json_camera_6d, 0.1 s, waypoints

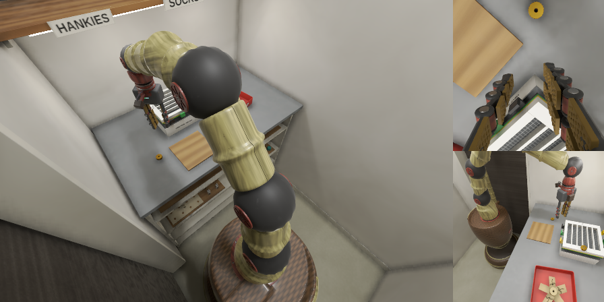R -283 -121 800, -1 59 81, -100 -6 4, 40. Base. Camera 1512, 0 -60 -80
{"arm": {"position": [-0.283, -0.121, 0.800], "rotation": [-0.074, 0.806, -0.587, -0.997, -0.063, 0.039], "gripper": 0.040}, "base": [0.000, 0.000, 0.000]}

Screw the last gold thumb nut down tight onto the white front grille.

{"arm": {"position": [-0.296, -0.070, 0.800], "rotation": [0.330, 0.764, -0.555, -0.944, 0.261, -0.202], "gripper": 0.040}, "base": [-0.001, 0.000, 0.000]}
